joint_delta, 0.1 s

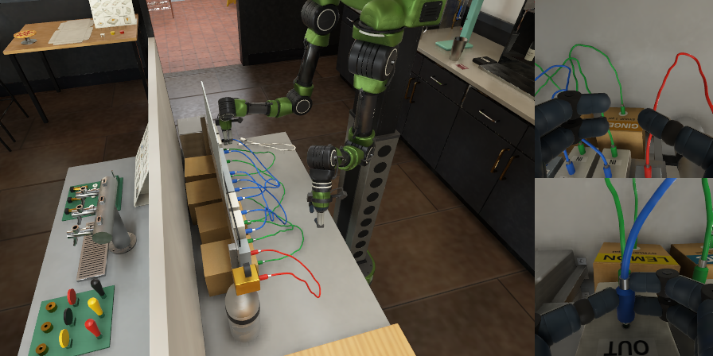R joints -5 6 97 -40 -99 -96, 511 -253 247, 4 1 -100, -6 100 1, 7, tips 0 -12 126, 12 12 130, -12 13 130. L joints 38 -11 135 -18 -99 -146, 310 417 351, 0 -18 -98, 20 96 -18, 23, tips 0 20 130, 12 -19 130, -12 -19 131. Torso joints 816. Base. Camera 657 1143 1229, -18 -73 -66, -97 26 -2

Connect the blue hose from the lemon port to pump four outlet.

R501517479501504502493t500515490i500487492m500485491 L500500500500500500499t500500500i500500500m500500500
